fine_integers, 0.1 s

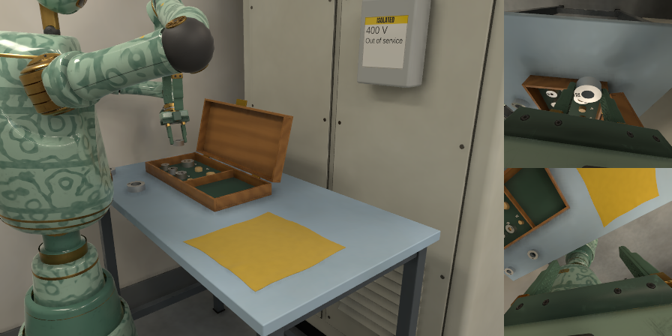R 308 -162 340, 0 0 -100, 0 -100 0, 110. L 445 462 87, 3 -34 -94, 100 9 0, 45. Base. Camera 103 -1169 489, 36 88 -30, 92 -38 -1
30785,-16228,34022,-31412,-5,37,11000,44493,46166,8682,19288,21190,-3387,4548,0,0,0

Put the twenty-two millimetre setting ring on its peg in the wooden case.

30813,-16272,34011,-31412,-6,17,11000,44255,42909,8332,20765,19835,-3734,3540,7,-2,1
